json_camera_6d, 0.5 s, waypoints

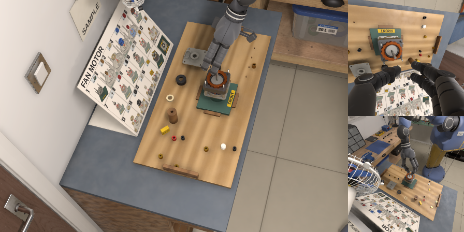R 121 -165 1352, -29 67 68, -34 59 -73, 22, tips 0 -23 176, 15 21 178, -15 21 178. Base. Camera 1330, -10 -49 -87
{"arm": {"position": [0.121, -0.165, 1.352], "rotation": [0.895, 0.441, -0.058, -0.339, 0.592, -0.731], "gripper": 0.022, "thumb": [0.000, -0.023, 0.176], "index": [0.015, 0.021, 0.178], "middle": [-0.015, 0.021, 0.178]}, "base": [0.000, 0.000, 0.000]}

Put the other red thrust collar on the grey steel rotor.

{"arm": {"position": [0.041, -0.041, 1.383], "rotation": [0.888, 0.405, -0.220, -0.458, 0.721, -0.519], "gripper": 0.022, "thumb": [0.000, -0.023, 0.176], "index": [0.015, 0.021, 0.178], "middle": [-0.015, 0.022, 0.178]}, "base": [0.000, 0.000, -0.001]}
